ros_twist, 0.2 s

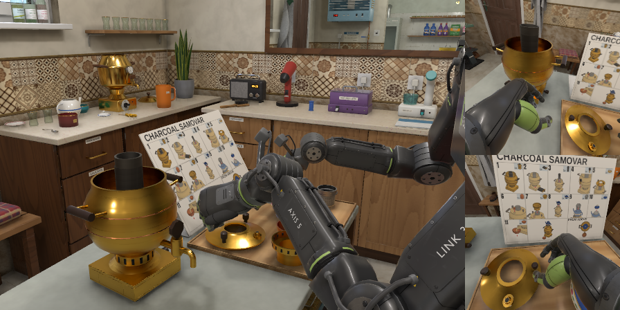R 529 -308 841, 30 45 -84, 83 -55 0, 20, tips 15 22 124, 15 71 125, 6 44 74, -10 40 66, -22 39 60. L 532 -63 911, 23 -62 -75, -94 -35 0, 20, tips 15 -22 124, 15 -71 125, 6 -43 74, -10 -40 66, -21 -39 59. Base. Camera 250 688 1279, 30 -91 -28, -95 -32 0

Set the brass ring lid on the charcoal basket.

right_twist: {linear: {x: -0.002, y: -0.004, z: 0.000}, angular: {x: 0.02, y: 0.01, z: 0.00}}
right_gripper: {position: 0.020}
right_thumb: {thumb_x: 0.000, thumb_y: 0.000, thumb_z: 0.000}
right_index: {index_x: 0.000, index_y: 0.000, index_z: 0.000}
right_middle: {middle_x: 0.000, middle_y: 0.000, middle_z: 0.000}
right_ring: {ring_x: 0.000, ring_y: 0.000, ring_z: 0.000}
right_little: {little_x: 0.000, little_y: 0.000, little_z: 0.000}
left_twist: {linear: {x: 0.039, y: -0.198, z: -0.116}, angular: {x: 0.05, y: 0.01, z: 0.09}}
left_gripper: {position: 0.020}
left_thumb: {thumb_x: 0.000, thumb_y: 0.000, thumb_z: 0.000}
left_index: {index_x: 0.000, index_y: 0.000, index_z: 0.000}
left_middle: {middle_x: 0.000, middle_y: 0.000, middle_z: 0.000}
left_ring: {ring_x: 0.000, ring_y: 0.000, ring_z: 0.000}
left_little: {little_x: 0.000, little_y: 0.000, little_z: 0.000}
cmd_vel: {linear: {x: 0.000, y: 0.000}, angular: {z: 0.00}}
